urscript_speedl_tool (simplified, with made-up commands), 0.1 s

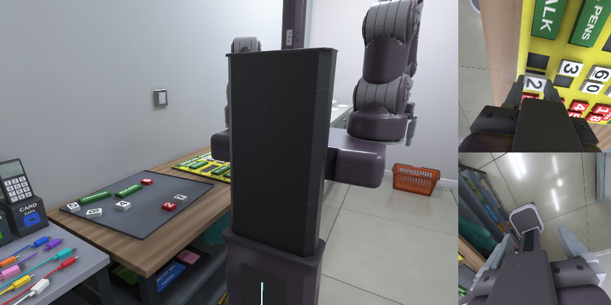R 528 218 819, 0 100 0, 72 0 -69, 94. L 90 406 1203, -1 100 0, -82 0 57, 42. Base. Camera 457, -1 30 96, 100 2 0

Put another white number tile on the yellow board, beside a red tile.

right: speedl(in_tool([0.000, 0.000, 0.000, 0.00, 0.00, 0.00]), a=5)
right: rq_move(0)
left: speedl(in_tool([-0.006, 0.003, 0.019, 0.00, 0.00, 0.00]), a=5)
left: rq_move(170)
set_base([0.000, 0.000, 0.00])
